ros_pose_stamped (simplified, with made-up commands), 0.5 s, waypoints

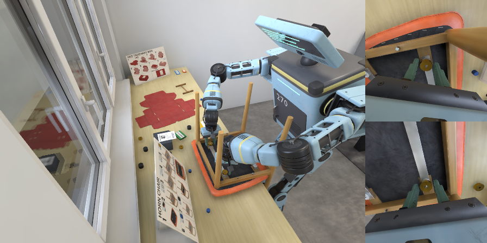R 480 -106 73, 0 -1 -100, 100 2 0, 38. L 474 120 73, -1 0 -100, 92 -40 -1, 38. Base. Camera 778 720 945, -13 -77 -62, -98 21 -6
right_pose: {position: {x: 0.4802, y: -0.1060, z: 0.0729}, orientation: {x: 0.700, y: 0.714, z: -0.001, w: 0.003}}
right_gripper: {position: 0.0382}
left_pose: {position: {x: 0.4741, y: 0.1202, z: 0.0730}, orientation: {x: -0.836, y: -0.549, z: 0.003, w: 0.002}}
left_gripper: {position: 0.0377}
base: {forward: 0.0000, left: 0.0000, turn_left: 0.000}

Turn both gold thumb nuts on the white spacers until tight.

right_pose: {position: {x: 0.4808, y: -0.1054, z: 0.0736}, orientation: {x: 0.737, y: 0.676, z: -0.002, w: 0.003}}
right_gripper: {position: 0.0212}
left_pose: {position: {x: 0.4740, y: 0.1202, z: 0.0732}, orientation: {x: -0.864, y: -0.503, z: 0.002, w: 0.002}}
left_gripper: {position: 0.0207}
base: {forward: -0.0001, left: 0.0002, turn_left: 0.000}
